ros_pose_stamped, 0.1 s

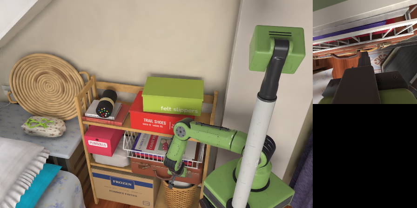R 416 84 528, 40 -34 -85, -70 -71 -4, 0. Camera -479 772 1819, 69 -42 -58, -52 -85 0
pose: {position: {x: 0.4158, y: 0.0844, z: 0.5282}, orientation: {x: 0.887, y: -0.371, z: 0.262, w: 0.085}}
gripper: {position: 0.0000}

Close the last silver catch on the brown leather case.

pose: {position: {x: 0.4498, y: 0.1239, z: 0.5276}, orientation: {x: 0.878, y: -0.385, z: 0.282, w: 0.029}}
